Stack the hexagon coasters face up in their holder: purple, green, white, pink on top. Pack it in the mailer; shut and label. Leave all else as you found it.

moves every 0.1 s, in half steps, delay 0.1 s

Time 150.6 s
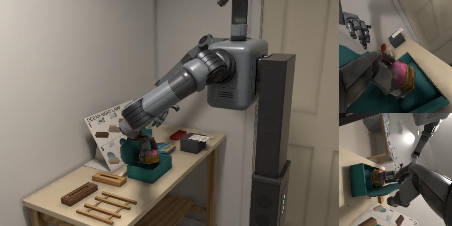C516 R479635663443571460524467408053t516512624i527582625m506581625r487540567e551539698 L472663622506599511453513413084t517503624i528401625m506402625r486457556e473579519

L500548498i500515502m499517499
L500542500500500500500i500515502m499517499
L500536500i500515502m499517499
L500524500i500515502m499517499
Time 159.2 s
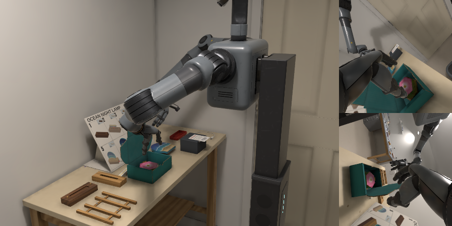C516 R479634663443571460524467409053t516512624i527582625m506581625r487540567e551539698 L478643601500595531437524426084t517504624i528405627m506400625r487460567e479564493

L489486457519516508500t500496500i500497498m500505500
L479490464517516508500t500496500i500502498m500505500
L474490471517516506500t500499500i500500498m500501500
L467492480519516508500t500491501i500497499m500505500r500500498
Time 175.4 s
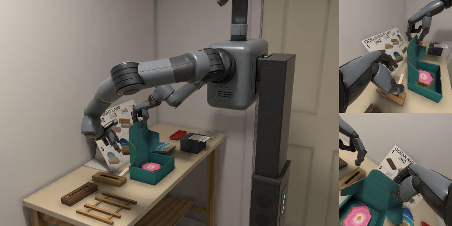C516 R462624631488599507413486547009t517534624i525561624m506559625r487540567e548575686 L439638593544586527531514406055t517489623i527418625m506417625r487460567e467545506

Rt500505500i500495500m500494500
Rt500505500i499495500m500494500
Rt500505500i500495500
Rt500502500i500499500m500498499
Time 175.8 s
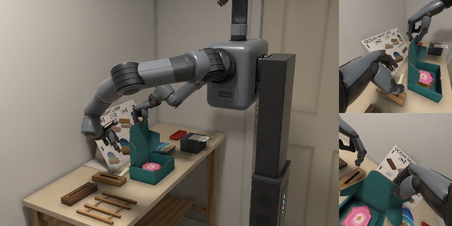C516 R462624631488599507413486547001t517538624i524555625m506554626r487540567e548575686 L439638593544586527531514406055t517489623i527418625m506417625r487460567e467545506

Rt501506498i500498499m500496498r500500499
Rt501511496i500496498m500494497r500500497
Rt501513495i500495498m500493496
Rr500500497
Ri500494498m500492496r500500497
Rr500500497
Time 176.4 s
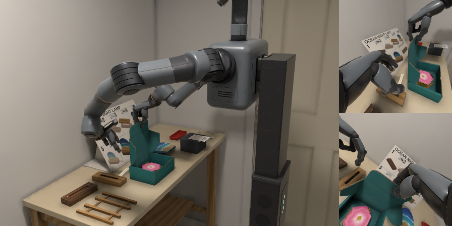C516 R462624631488599507413487547000t517539623i524554624m506554625r487540563e548575686 L439638593544586527531514406055t517489623i527418625m506417625r487460567e467545506

Rt502512496r500500497
R502500500500500502500
R506500497503500508500r500501497e500498502
R511500495508500515500
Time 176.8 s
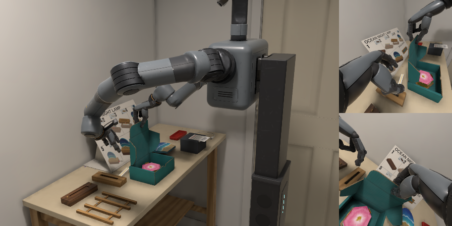C516 R462624631487599507413485547000t517539624i524554624m506554625r487540560e548575686 L439638593544586527531514406055t517489623i527418625m506417625r487460567e467545506

R517504492513502527500
R523508487519502536500r500501498
R528512484523500539500
R528518484523500541500e504526483
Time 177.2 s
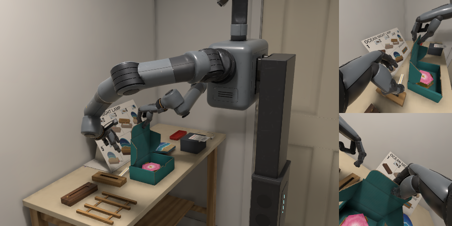C516 R465625629466592519419461544000t517539624i524554625m506554625r487542557e550578685 L439638593544586527531514406055t517489623i527418625m506417625r487460567e467545506

R527526487524500543500e499526478
R525534487524500543500e498532472
R519542490523500541500e495536464
R515548492523500541500e495538458
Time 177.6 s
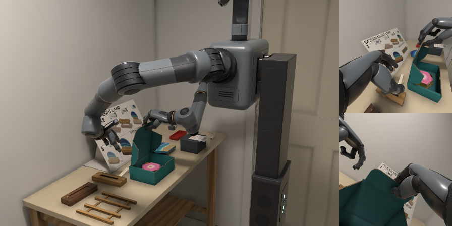C516 R471627626438571534438429534000t516542622i524557625m506556626r487542556e550584681 L440638593544586527531514406055t517489623i527418625m506417625r487460567e467545506

R508548497523500537500e500542456
R504548499520500534500t501506498i499493498m500492497r500501500e517550456
R500546500515500526500t500501500i500497499m500496499r500501500e525548461
R498546502510500519500t500497500i500498499m500498499r500500501e526542464
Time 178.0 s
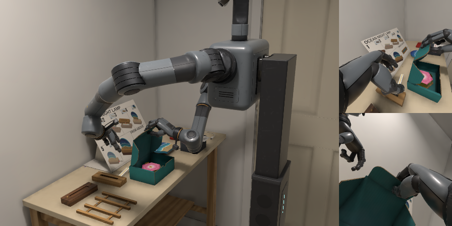C516 R473633624421543543462410521000t517545622i525560626m506560628r486543556e551592672 L440638593543586527531514406055t517489623i527418625m506417625r487460567e467545506

R495544505508500517500t500496501i500498499m500498499e522536465
R495542505510500515500t500499500i500497499m500496498r500499500e520532463
R493538505510500513500t500499500i500497499m500495498e515526462
R493538505507500511500t500498499i500497498m500495497e511524460
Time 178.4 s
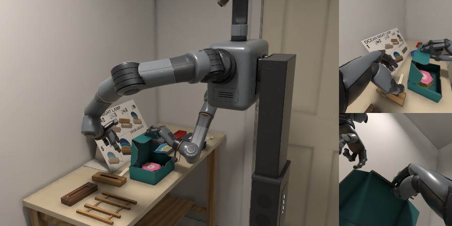C516 R473639625416527546476404513009t517540623i525566627m506567629r487542557e555600664 L439638593544586527531514406055t517489623i527418625m506417625r487460567e467545506

R491538507505500511500t500490500i500499497m500497495r500499504e507520461
R489534507505500507500t500487501m500494494r500498506e506516465
R491524507502500502500t500487501i500495497m500490493r500498506
Rt500496501i500496498m500492496r500500506
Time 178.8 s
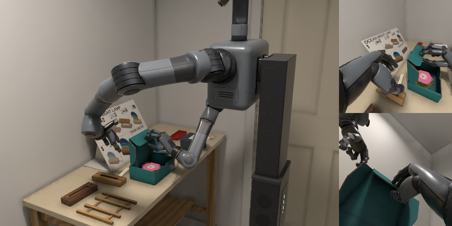C516 R472645625413517547485401508022t517529623i525567624m506568625r487540561e557605655 L439638593544586527531514406055t517489623i527418625m506417625r487460567e467545506

R500504502t500501500m500493497
Rm500494498
R500500502498500496500t500499500i500502501m500497499r500500502
R504494499495500491500t500499500
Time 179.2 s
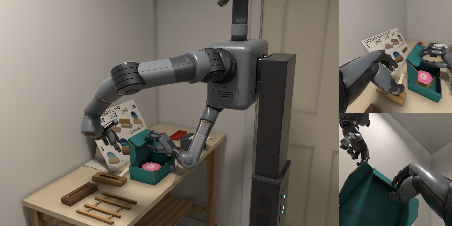C516 R472645625413517547485401508020t517528623i525564623m506564622r487541566e557605655 L439638593544586527531514406055t517489623i527418625m506417625r487460567e467545506

R508484497490502483500t500496500i500505501m500502500
R509474495487502475500t500497500m500503501
R511468495484500470500t500497500i500504501m500504501
R512462497481500464500t500497500i500504500m500505501
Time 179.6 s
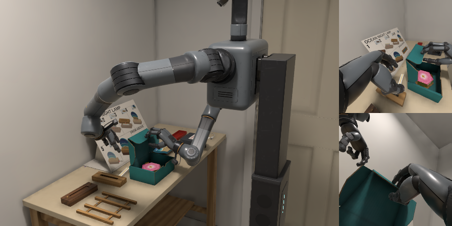C516 R474642624418534546470406516027t516524624i526569624m506568623r487540567e559603662 L439638593544586527531514406055t517489623i527418625m506417625r487460567e467545506

R512458497479500460500m500504501
R517448490479500462500t500495500i500504500m500507501e518480544
R522440485479498464500t500497500i500502500m500503500e512482535
R506434483482494468500t500496500i500504500m500504500
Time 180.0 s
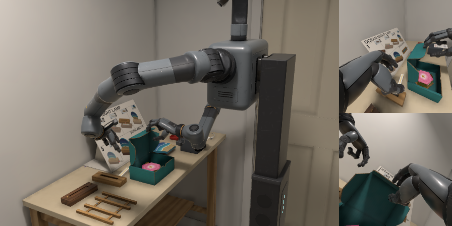C516 R478632622432563538445422530037t516520624i526573624m506574624r487540567e564599672 L439638593544586527531514406055t517489623i527418625m506417625r487460567e467545506

R486436482482488472500i500502500m500501500
R458434485481476476500t500497500i500503500m500502500
R437434496479466478500t500497500i500502500m500502500e480446549
R441442532477460477500i500503500m500503500e503422574
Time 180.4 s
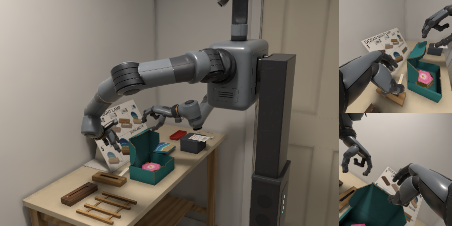C516 R472618618443580519426440530043t516517624i526577624m506577624r487540567e563594679 L439638593544586527531514406055t517489623i527418625m506417625r487460567e467545506

R462458565475458477500t500498500e540404592
R489478590475462479500t500498500i500502500e570398588
R511494603478468483500t500498500i500502500m500502500e586402572
R521510606482472484500e583410552
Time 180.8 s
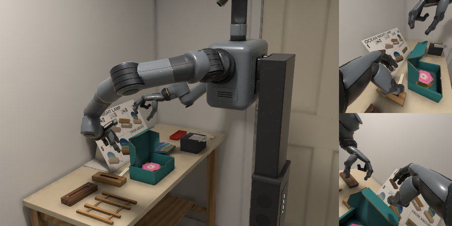C516 R466611632457590489410459514048t516515624i526579624m506579624r487540567e570575696 L439638593544586527531514406055t517489623i527418625m506417625r487460567e467545506

R525520604484474484500t500498500i500502500e573414537
R529530601484474484500e553418524
R530542597482472484500t501498500i500502500m500502500
R529552585482472482500
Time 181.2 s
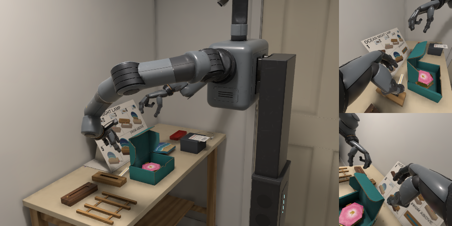C516 R473616652472591470404471499052t516513624i527581624m506581624r487540567e585556705 L439638593544586527531514406055t517489623i527418625m506417625r487460567e467545506

R526558575479470480500e454426504
R519564552481470480500t500498500i500501500m500501500e425452499
R513574525483470480500
R506564503488478485500
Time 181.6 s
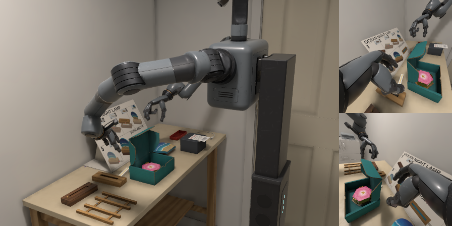C516 R479630665494588453404482480055t517511624i527582624m506583624r487540567e578542706 L439638593544586527531514406055t517489623i527418625m506417625r487460567e467545506

R503546492495488493500
R503524492
R503508496
hold
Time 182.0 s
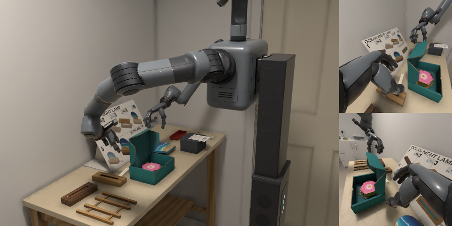C516 R479638664502586449405486473056t517510624i527583624m506583624r487540567e568546704 L439638593544586527531514406055t517489623i527418625m506417625r487460567e467545506

hold
hold
R490508485 L510508513
R482514470 L522516528e499520506
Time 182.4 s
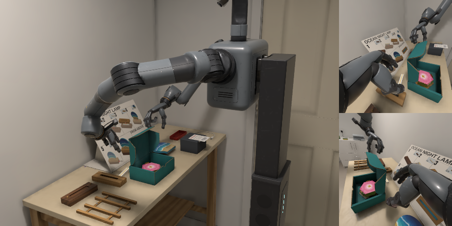C516 R479638664502586449405486473056t517510624i527583624m506583624r487540567e569546704 L439638593544586527531514406055t517489623i527418625m506417625r487460567e467545506

R474522455 L532524542e499528508
R469528445500500500500 L539526550e498530512
R473524449 L534522546e499528510
R478514456 L529514541500500500500e499524510
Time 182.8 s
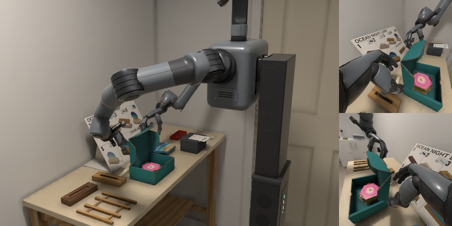C516 R473644653502586449405486473056t517510624i527583624m506583624r487540567e563551702 L447643603544586527530514406055t517489623i527418625m506417625r487460567e466550508

R483508460 L526508533e498516512
R487504461 L524504531e501514506
R492502465500498502500 L526504527e501516506
R498504466499498504500t500501500 L529506519504502501500
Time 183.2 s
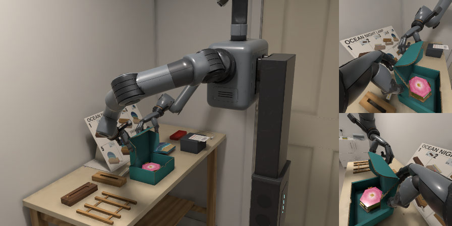C516 R470645645502586449405486473057t517509624i527583624m506583624r487540567e559555700 L452645610544586527530514406055t517489623i527418625m506417625r487460567e466554510

R514510470497496510500 L531508502511504505500
R531516476494494517500t500502500 L537516487517506504500
R540518479492492519500 L538520481521508505500
R542522479493490521500t501502500 L540522479523510507500e547568458
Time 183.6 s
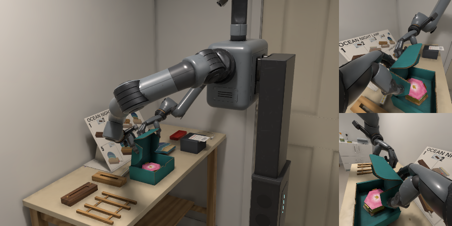C516 R473648639497584446408477470057t516510623i527583624m506583624r487540567e563563699 L459648610543584533526523406056t517490623i527417625m506417625r487460567e469560507

R536526481495488527500t501502500 L536526479526512511500
R534532482498486531500 L532530480526514513500t500499501
R532534484500488528500 L526532481522512515500e552564479
R530534486503490522500i500498500 L524532483516510514500
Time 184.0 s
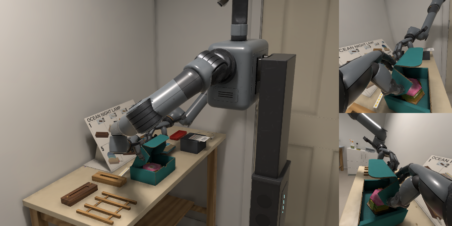C516 R481653635485581443417458462057t517510623i527585624m506583624r487540567e574575697 L466653606539581544514541410057t517490624i527417625m506417625r487460567e479574500

R527526489515494504500t501502500 L522524485496506513500t500498500
R521516489525498487500i500496500 L521514491477500511500
R515510492528502480500i500496501 L516508496470496514500t501498500e451424508
R513508494528504482500i500495501 L514506496470496514500e437408526
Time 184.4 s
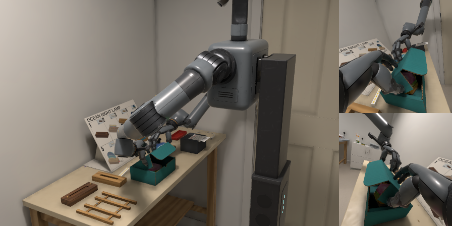C516 R486658633487588453419464455057t517511623i527585624m506583624r487540567e577577697 L471658603532587536508536407056t516490624i527417625m506417625r487460567e482576497

R509506495525504487500 L510504497475496513500
R505504495519502490500i499495500 L510502501481496510500t501499499
R505504495517502490500t500500501i500495500 L510502501485498508500t500500499
R505506495517502492500 L512504498485498506500t500501500
